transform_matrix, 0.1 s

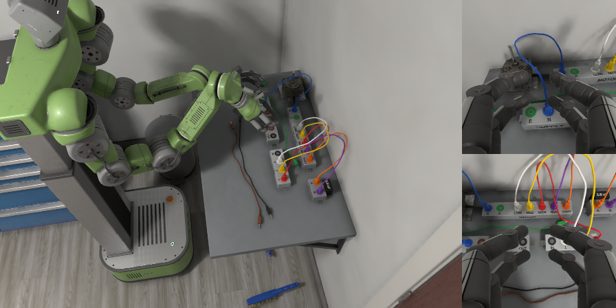R 632 -61 195, 62 0 -79, 0 -100 0, 25, tips 18 -20 147, 18 20 147, -18 20 147, -18 -20 147. L 641 156 134, 92 1 -39, -4 -99 -13, 25, tips 18 20 147, 18 -20 147, -18 -20 147, -18 20 147. Base. Camera 440 -899 1246, 3 56 -82, 99 -14 -6
right matrix: 0.788 -0.002 0.615 0.632 -0.001 -1.000 -0.002 -0.061 0.615 0.001 -0.788 0.195; gripper: 0.025; thumb: 0.018 -0.020 0.147; index: 0.018 0.020 0.147; middle: -0.018 0.020 0.147; ring: -0.018 -0.020 0.147
left matrix: 0.390 -0.039 0.920 0.641 -0.133 -0.991 0.014 0.156 0.911 -0.128 -0.391 0.134; gripper: 0.025; thumb: 0.018 0.020 0.147; index: 0.018 -0.020 0.147; middle: -0.018 -0.020 0.147; ring: -0.018 0.020 0.147
base: 0.000 0.000 0.000

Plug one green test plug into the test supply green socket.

right thumb: 0.018 -0.021 0.147
left matrix: 0.461 -0.167 0.872 0.653 -0.245 -0.968 -0.056 0.164 0.853 -0.187 -0.487 0.147; index: 0.018 -0.021 0.147; middle: -0.018 -0.019 0.147; ring: -0.018 0.019 0.147
